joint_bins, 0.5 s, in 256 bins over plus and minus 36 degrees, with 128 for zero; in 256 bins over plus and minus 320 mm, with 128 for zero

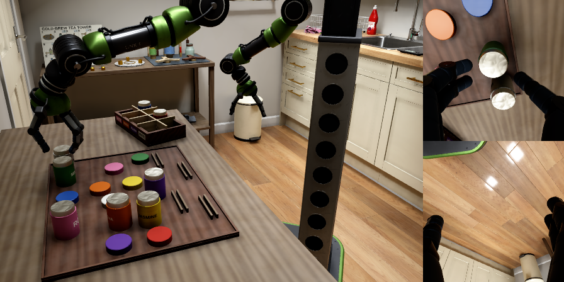R joints 3 -9 66 -9 -97 3, 246 -267 771, -2 -16 -99, 100 -1 -2, 126, tips 0 -75 146, 12 74 147, -12 74 147. L joints 46 23 57 22 -46 144, 500 610 932, -2 -1 -100, 94 35 -2, 52, tips 0 35 145, 12 -34 146, -12 -34 147. Torso joints 845. Base. Camera -155 1281 1308, 32 -86 -39, -94 -35 0

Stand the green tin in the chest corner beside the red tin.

128 128 128 128 128 128 255 128 128 128 128 128 128 128 128 128 129 137 94 141 152 111 107 128 128 128 128 128 128 128 128 128 128 128 128 128
